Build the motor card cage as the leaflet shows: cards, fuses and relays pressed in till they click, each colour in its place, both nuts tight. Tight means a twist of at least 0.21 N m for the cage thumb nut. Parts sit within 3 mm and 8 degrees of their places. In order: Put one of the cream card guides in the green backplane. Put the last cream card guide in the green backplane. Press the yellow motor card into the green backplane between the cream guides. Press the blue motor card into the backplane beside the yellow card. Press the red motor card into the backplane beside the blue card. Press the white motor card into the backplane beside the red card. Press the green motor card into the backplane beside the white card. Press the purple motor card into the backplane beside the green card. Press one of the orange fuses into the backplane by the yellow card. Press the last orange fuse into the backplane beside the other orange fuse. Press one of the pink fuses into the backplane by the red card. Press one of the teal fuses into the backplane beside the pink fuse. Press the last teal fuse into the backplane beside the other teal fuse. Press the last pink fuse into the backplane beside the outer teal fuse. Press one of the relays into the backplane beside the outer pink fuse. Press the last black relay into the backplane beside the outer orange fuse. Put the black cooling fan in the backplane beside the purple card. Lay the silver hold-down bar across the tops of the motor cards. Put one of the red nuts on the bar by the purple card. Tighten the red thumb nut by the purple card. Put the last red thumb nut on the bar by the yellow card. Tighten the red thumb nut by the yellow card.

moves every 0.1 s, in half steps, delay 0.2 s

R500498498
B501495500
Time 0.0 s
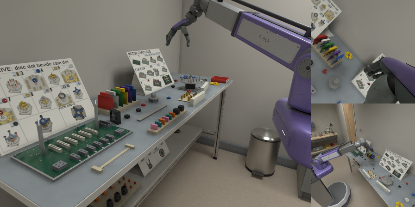C518 R528514553500600500405500532093t515490622i521603619m504605623r487605619l472601598e566472526

B505483500
B509469500
R501504508 B512458500
B513452500
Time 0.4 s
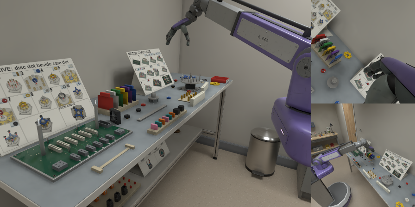C518 R529513559500600500405500532093t515490622i521603619m504605623r487605619l472601598e566472533

B513452500
B511457500
B508469500
B505484500
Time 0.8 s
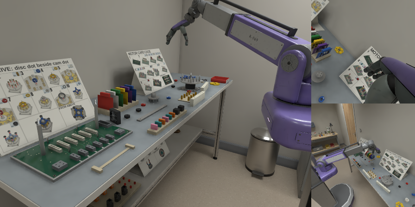C518 R530514582500600500405500532093t515490622i521603619m504605623r487605619l472601598e567472554

hold
hold
hold
hold
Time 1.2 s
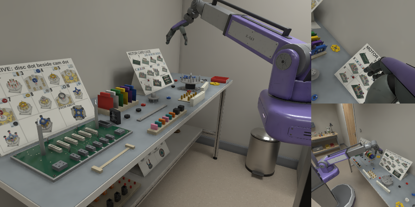C518 R530514585500600500405500532093t515490622i521603619m504605623r487605619l472601598e567472558

hold
hold
R512506514i500499500m500499500
R526514532t500504500i500496501m500496500r500496500l500497502
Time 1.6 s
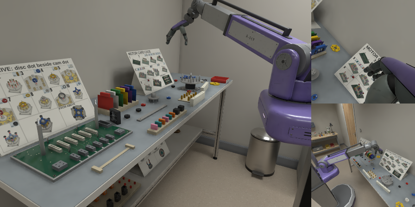C518 R530514585500600500405500532093t515490622i521603619m504605623r487605619l472601598e568472558

R541522554500502500500t500508500i500494502m500493500r500492500l500495503
R556530568500504500500t500510500i500492503m500490500r500490500l500493504
R566538579t500511500i500493502m500489500r500490500l501492504
R574542584500504500500t500511500i500493502m500489500r500490500l501492503
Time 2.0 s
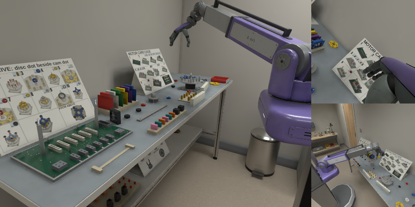C518 R537518594500600500406500533088t515496622i521599621m504600623r488599620l472598601e572474565

R578542581t500511500i500492501m500489500r500489500l501491503
R585544575502504500500t500509500i500490501m500489500r500489500l500491503
R590544566t500507500i500489500m500489500r500489500
R597544559502504498500t500505500i500494500m500495500r500496500l500493502
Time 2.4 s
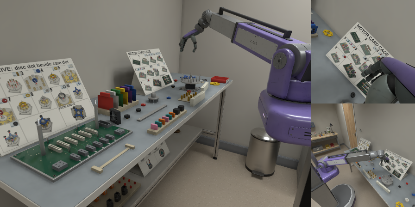C518 R553527612500600499406500535063t515509622i521588623m504585623r488586620l473587605e585482581

R601546549500504498500t500505500i500495500m500496500r500496500l500497501
R602546541500504500500t500499500i500498500m500499500l500497501
R591542532502504500500t501508498i500491499m500494499
R580542522t500498500i500499500m500499500
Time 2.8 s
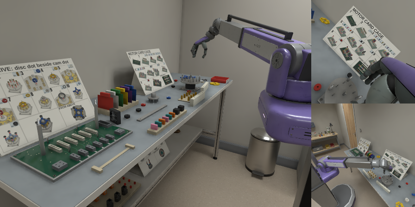C518 R578539626499600499407500538047t515516622i521579623m504577623r488578620l472580607e607493594

R565562514500502498500t500501500i500499500
R547582510500502498500t500505499i500498500m500499500
R529592506t502523494i499488498m500494498
R516588502t500501500i500501500m500501500
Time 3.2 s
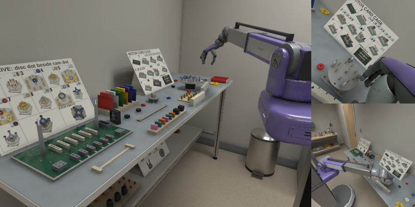C518 R591551630500600500408500539043t515517622i521576623m504575623r488577620l472578607e618501597

R506572499t499493502
R500548498
R498524498
hold
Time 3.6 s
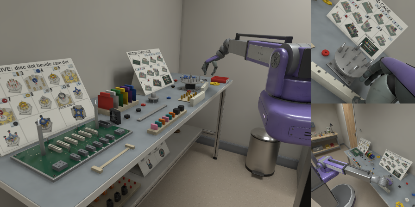C518 R595568631500600500408500539038t515522622i521575623m504575623r488577620l472578607e622517598

hold
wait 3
R498496498
hold
hold
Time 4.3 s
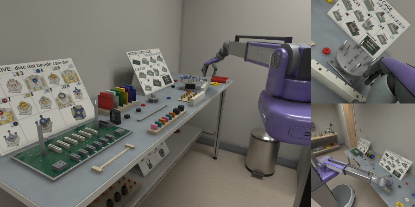C518 R594570631500600500408500539042t515519622i521576623m504576623r488577620l472578607e622520598

hold
R493518505500492500500
R488538513500482500500
R488552515500482500500
R491556509500488500500
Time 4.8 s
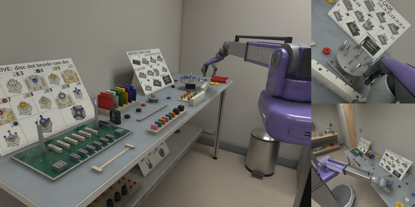C518 R594572631500600500407500537042t515519622i521576623m504576623r488577620l472578607e621521599

R496554501502494500500
R498542500
R500524498500500500500
hold
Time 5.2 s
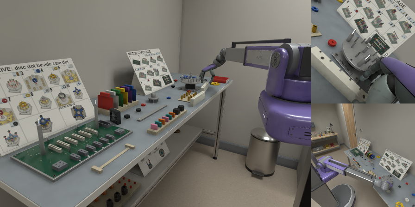C518 R592585633500600500404500528042t515519622i521576623m504576623r488577620l472578607e620534604

hold
hold
R498500498t500505500i500497500m500497500r500496500l500497500
R498502498t500506500i500496500m500495500r500494500l500495501
R500502498t500506500m500495500r500494500l500495501
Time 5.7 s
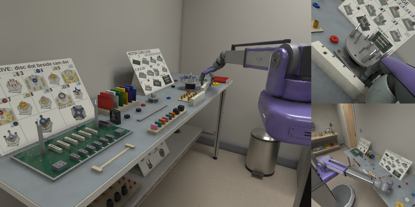C518 R592587633500600500404500528042t515519622i521576623m504576623r488577620l472578607e620535604

Rt500505500i500496500m500495500r500494500l500493500
Rt500504500m500495500r500494500l500495500
Rt500504500i500497500m500495500r500494500l500496500
Rt500505500i500497500m500495500r500494500l500495500
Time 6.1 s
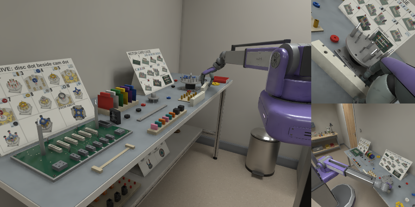C518 R592588633500600500404500528029t515526622i521571623m504569623r488569620l472570608e620535604

Rt500505500i500497500m500495500r500494500l500494500
Rt500505500i500497500m500495500r500494500l500495500
Rt500502500i500497500m500495500r500494500l501495500
Rt500500499i500497500m500500499r500499499l501495500
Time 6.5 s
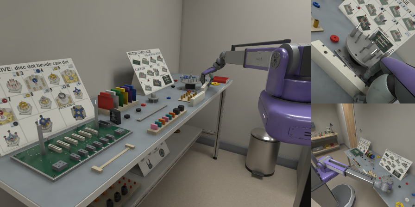C518 R592588633500600500404500528019t515531622i521567623m504563623r488561620l472564608e620535604

Ri500497500m500501499l500494500
Ri500497500l500494499
Rl500495499
Rt501508498m500499500l500504500
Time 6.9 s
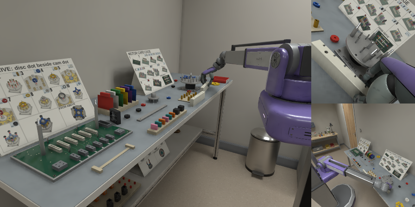C518 R592588633500600500404500528019t515530622i521564623m504563622r487560619l472557607e620535604

Rt501516495i500495499m500497499r500499500l500506501
Rt502520493i500492498m500495499l501504501
Ri499491498r500498499
Ri499489497m500494498r500496499l500498500
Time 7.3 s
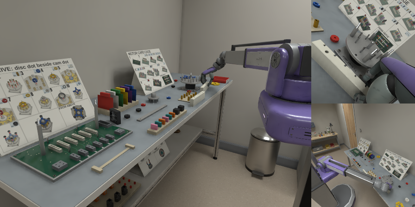C518 R592588633500600500404500528016t515532622i521564623m504562622r487560619l472560608e620535604

Rt501517494l500499500
Rr501497499
hold
hold
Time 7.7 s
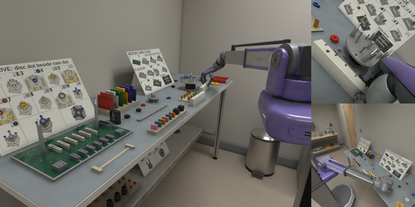C518 R592588633500600500404500528015t516533622i521564623m504562622r487559619l472559608e620535604

R498488498e500490500
R498474498e500476500
R500460500e500462500
R500448498e500452500
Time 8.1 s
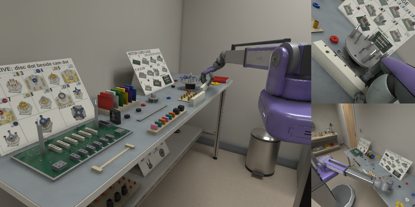C518 R592585633500600500404500528015t516532622i521564623m504561622r488559619l473559608e620533604

R500448498e500452500
R498452498e500456500
R498460498e500462500
R500458498e500460500
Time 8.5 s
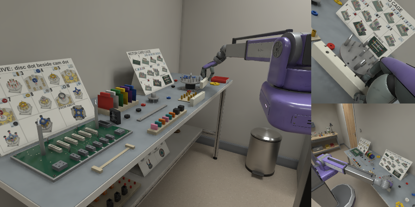C518 R592575633500600500404500528015t516532622i521564623m504561622r488559619l473559608e620523604

R500454498e502456500
R500456498e502458502
R500466498e502468500
R500480498t500518494r500499500e500480502
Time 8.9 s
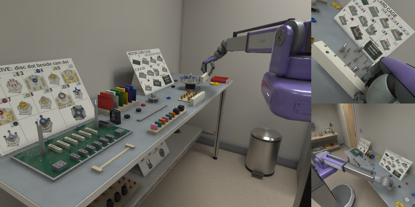C518 R592567633500600500404500528015t516532622i521564623m504561622r488559619l473559608e620516604

hold
R498498498
hold
hold
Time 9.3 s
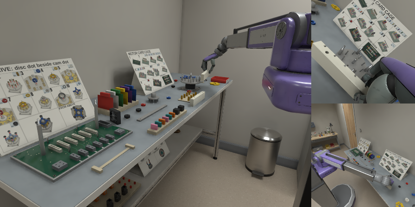C518 R592564633500600500404500528015t515533622i521564623m504561622r488560619l473559608e620511604

R497476496
R491456489
R476450471
R458456452
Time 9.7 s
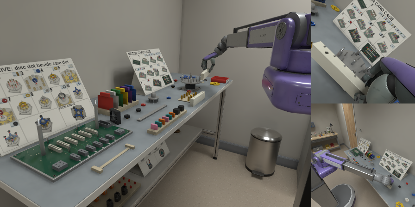C518 R591560632500600500404500528015t515533622i521564623m504561622r488560619l473559608e619508603

R438476430500502500500
R424492414
R417502405
R417506405500502502500
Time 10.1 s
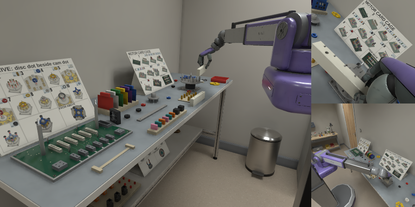C518 R578555618500600500404500529015t515533622i521564623m504561622r488560619l473559608e608503588

R416506402
R416506402498502500500
R418506403498502500500
R418508403
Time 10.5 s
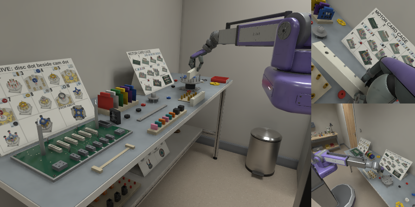C518 R560556597500600500405500530015t515533622i521564623m504561622r488560619l473559608e593504568

R418508401500502502500
R420506403
R420506401498502502500
R420506401
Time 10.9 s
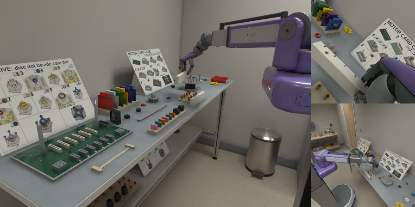C518 R544558579500600501405500532015t515533622i521564623m504561622r488560619l473559608e582506552

R422506399500502502500
R422506399
R424506400500502500500
R424506398
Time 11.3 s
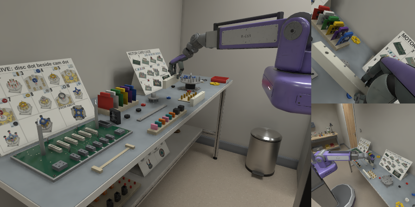C518 R524560554500600501406500533015t515533622i521564623m504561622r488560619l473559608e565507527

R427506396498502502500t499517493m501495498r500497499
R427506396
R429508396
R431508396500502502500
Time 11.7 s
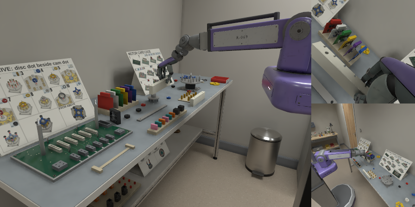C518 R510562534501600500406500535015t515533622i521564623m504562622r488559619l473559608e555508512

R431506394
R431506392498502502500
R433506395
R433506393
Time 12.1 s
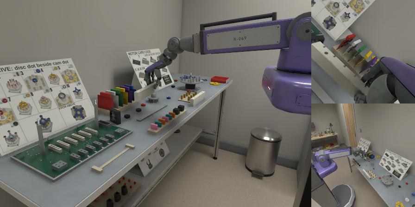C518 R492564508500600501407500536015t515532622i521563623m504562622r488559619l473559608e540510488

R433508391500502502500
R435508391
R437506393498502500500
R437506393
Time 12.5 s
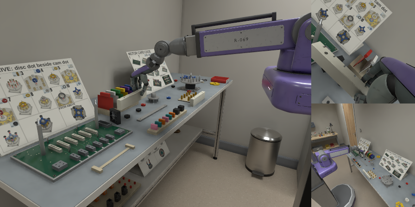C518 R477566484500600501407500538015t515532622i521563623m504562622r488559619l473559608e528512469

R437506393
R439506391498502502500
R439506391
R440506389
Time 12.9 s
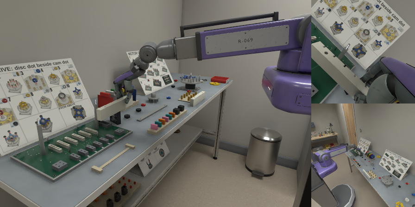C518 R465568464501600501408500539015t515532622i520563623m504562622r488559619l473559608e518513455

R441506394500502502500
R443508398
R453516413
R464524433498500500500
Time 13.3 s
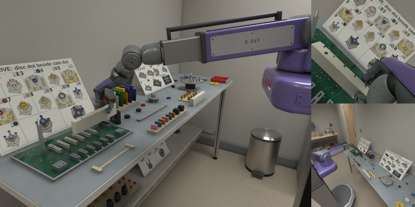C518 R449570437500600501409500541015t515532622i520563623m504562622r488559619l473559608e501516430

R481532463
R492534485
R500520498
hold
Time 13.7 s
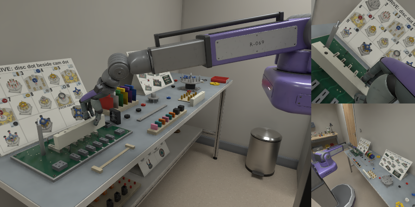C518 R444576427501600501409500541015t515532622i520563623m504562622r488559619l473559608e495520422

hold
hold
Rt501517494i500490498
hold
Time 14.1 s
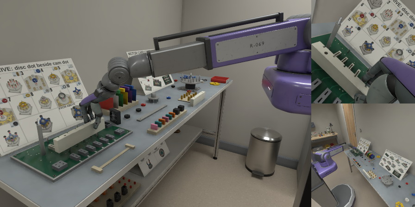C518 R444578427500600500409500541015t515532622i520563623m504561622r488559619l473559608e495523422

R504498502
R503498504
hold
hold
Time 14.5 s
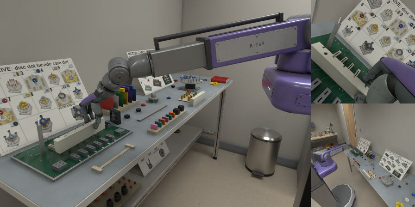C518 R444578427500600500409500541015t515532622i521563623m504561622r488559619l473559608e495523422

hold
R502494514492498501500
R501492526488498502500
R499492522492498501500
hold
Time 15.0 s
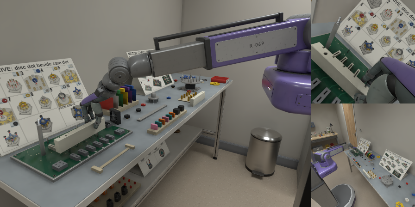C518 R444578428500600498408501540015t515532622i521563623m504561622r488559619l473559608e496522424

hold
hold
hold
hold
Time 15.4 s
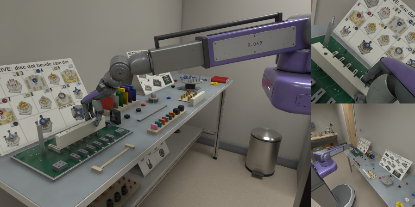C518 R444577431500600495408502539015t515532622i521563623m504561622r488559619l473559608e495522427

R502500500
R502504500
R502506502
R502506502
R502508500
R502508500
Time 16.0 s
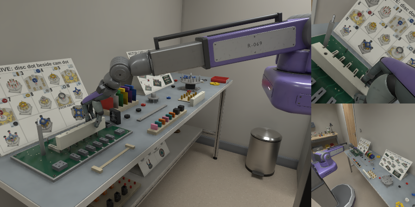C518 R444579431500600495408502539015t515532622i521563623m504561622r488559619l473559608e495523428

R502508502
R504510502
R504510501
R502508500
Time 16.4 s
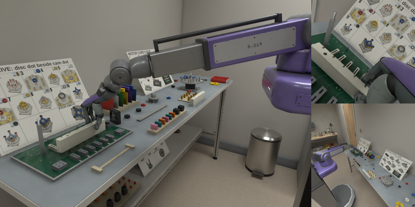C518 R443581431500600495408502539015t515532622i521563623m504561622r488559619l473559608e495525427

R502508500498500500500
R502508500
R502508502
R502506500
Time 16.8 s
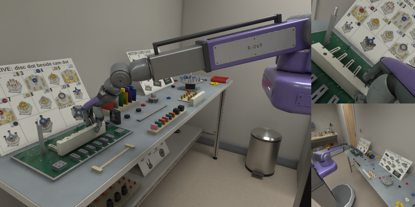C518 R444584430500600494408502539015t515532622i521563623m504561622r488559619l473559608e495527428

hold
hold
Rt501514495i500493498m500496499r500498499
R502500502t500506499i500497500m500499500r500499500
Rt500499500i499500500m500501500r500501500
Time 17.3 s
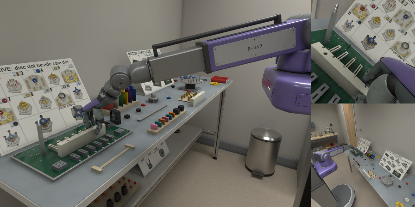C518 R443585430500600494408502539015t515532622i521563623m504561622r488559619l473559608e495528428

R502494500i500501500l500501500
R502476500t500499500m500501500r500501500l500502500
R504456502i500501500m500501500r500501500l500502500
R511440509500506500500t500498500i500503500m500503500r500503500l500504500
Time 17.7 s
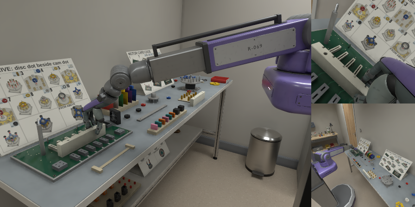C518 R444585430500600494408502539018t515530623i520564623m504563623r487560619l473560608e495528428

R522434521500514500500t500494499i500506500m500506500r500508500l501505500
R539446541500528500500t500492499i500508500m500509500r500510500l500512500
R557468560500542500500t500491499i500509499m500511500r500511500l500513499
R575486576502556500500t500494500i500506499m500507500r500509500l500511499
